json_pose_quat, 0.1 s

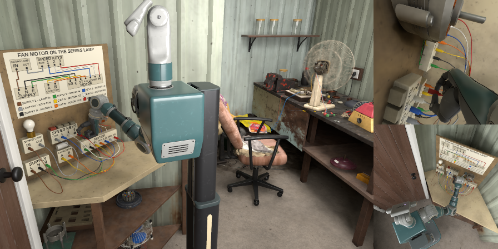R 348 -600 972, 85 9 -52, -48 -30 -83, 2, tips 18 34 106, 19 57 107, 7 45 63, -10 43 56, -22 42 51. Base. Camera 248 788 1520, -32 -88 -35, -94 34 0
{"arm": {"position": [0.348, -0.600, 0.972], "rotation": [0.318, -0.716, 0.497, -0.372], "gripper": 0.002, "thumb": [0.018, 0.034, 0.106], "index": [0.019, 0.057, 0.107], "middle": [0.007, 0.045, 0.063], "ring": [-0.010, 0.043, 0.056], "little": [-0.022, 0.042, 0.051]}, "base": [0.000, 0.000, 0.000]}

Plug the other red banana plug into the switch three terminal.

{"arm": {"position": [0.352, -0.607, 0.972], "rotation": [0.316, -0.712, 0.503, -0.375], "gripper": 0.000, "thumb": [0.019, 0.039, 0.104], "index": [0.019, 0.053, 0.106], "little": [-0.022, 0.041, 0.052]}}
